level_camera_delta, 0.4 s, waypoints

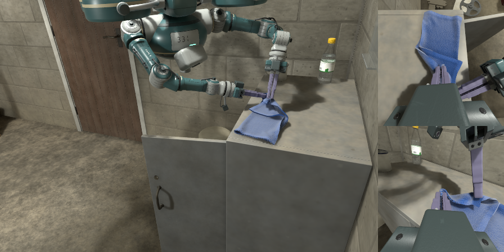R 288 491 1108, 96 26 6, 8 -8 -99, 4. L 299 459 1027, -22 88 -42, -93 -7 36, 3. Camera 1435, -3 49 87, 100 7 0

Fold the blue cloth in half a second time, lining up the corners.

R500500500500500500496 L518485502507467504499
